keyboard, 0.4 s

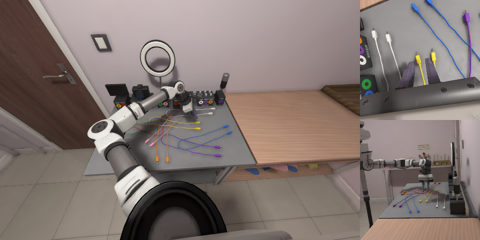R 96 521 514, 51 86 -1, -3 0 -100, 25. Base. Camera 1412, 0 74 67, 100 0 0

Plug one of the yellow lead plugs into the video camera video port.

> a4 f14 w8 q3 l1
